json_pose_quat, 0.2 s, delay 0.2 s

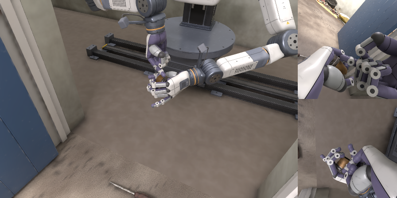R 544 40 341, 41 67 -63, -41 -48 -78, 0, tips 21 44 80, 18 48 125, 6 44 75, -10 40 67, -22 38 60. L 548 -10 299, 7 -98 -17, -100 -7 0, 14, tips 15 -27 124, 22 -52 99, 3 -61 115, -12 -51 95, -37 -120 88. Base. Camera 1093 230 746, -68 -30 -67, -41 91 1
{"right": {"position": [0.544, 0.040, 0.341], "rotation": [0.421, -0.856, 0.286, -0.097], "gripper": 0.000, "thumb": [0.021, 0.044, 0.080], "index": [0.018, 0.048, 0.125], "middle": [0.006, 0.044, 0.075], "ring": [-0.010, 0.040, 0.067], "little": [-0.022, 0.038, 0.060]}, "left": {"position": [0.548, -0.010, 0.299], "rotation": [0.440, 0.558, -0.522, 0.472], "gripper": 0.014, "thumb": [0.015, -0.027, 0.124], "index": [0.022, -0.052, 0.099], "middle": [0.003, -0.061, 0.115], "ring": [-0.012, -0.051, 0.095], "little": [-0.037, -0.120, 0.088]}, "base": [0.000, 0.000, 0.000]}

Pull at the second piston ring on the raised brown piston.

{"right": {"position": [0.544, 0.042, 0.339], "thumb": [0.021, 0.044, 0.081], "index": [0.017, 0.048, 0.124], "middle": [0.006, 0.044, 0.074]}, "left": {"position": [0.548, -0.010, 0.300], "rotation": [0.439, 0.558, -0.523, 0.471], "gripper": 0.001, "thumb": [0.014, -0.034, 0.123], "index": [0.022, -0.052, 0.098], "middle": [0.003, -0.060, 0.115], "ring": [-0.011, -0.048, 0.091]}}
